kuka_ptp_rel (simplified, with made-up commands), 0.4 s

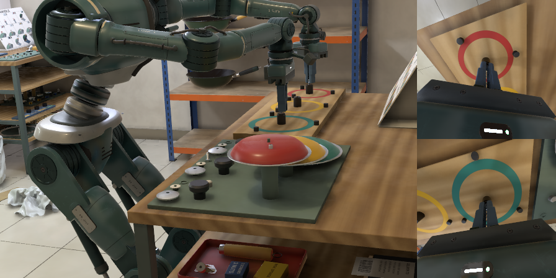R joints 78 -14 -81 57 -107 94 -110, 464 138 68, 1 -1 -100, 0 -100 1, 4. L joints 92 73 -101 74 -86 81 -119, 459 533 67, 1 -1 -100, 87 -50 1, 4. Torso joints 325. Base. Camera 869 -1471 461, -35 90 -28, 94 35 -6

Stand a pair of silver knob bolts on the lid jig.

R: PTP_REL {A1 -0.04, A2 -0.01, A3 -0.07, A4 -0.01, A5 -0.01, A6 -0.10, A7 0.00}
R: GRIP(20.3)
L: PTP_REL {A1 -0.20, A2 -0.10, A3 -0.03, A4 -0.17, A5 0.05, A6 -0.21, A7 -0.08}
L: GRIP(20.3)
